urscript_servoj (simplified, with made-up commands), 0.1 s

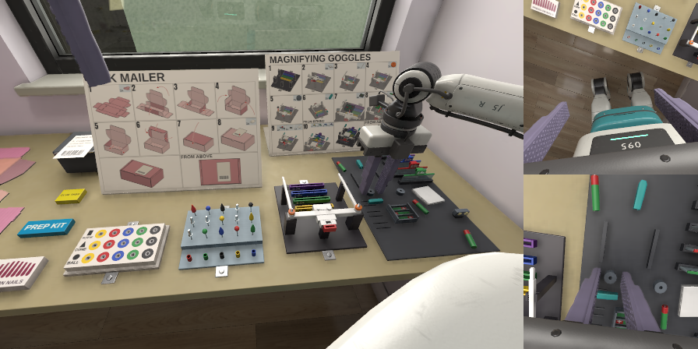R joints 73 95 -71 107 -88 91 -139, 339 -508 20, 0 0 -100, -47 -88 0, 31. L joints 156 11 -104 76 -27 107 -114, 304 27 386, 0 0 -100, 0 -100 0, 128. Torso joints 222. Base. Head -33 40. Camera 141 -47 417, 64 -42 -64, -55 -84 0
right: servoj([1.2692, 1.6644, -1.2410, 1.8761, -1.5386, 1.5915, -2.4307])
right: rq_move(194)
left: servoj([2.7205, 0.1930, -1.8197, 1.3230, -0.4762, 1.8600, -1.9897])
left: rq_move(0)
set_torso([0.222])
set_base([0.000, 0.000, 0.0000])
set_head([-0.5801, 0.6995])

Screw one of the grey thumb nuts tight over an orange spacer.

right: servoj([1.2586, 1.6656, -1.2509, 1.8768, -1.5433, 1.5709, -2.4309])
set_base([0.000, 0.000, 0.0001])
set_head([-0.5788, 0.6984])
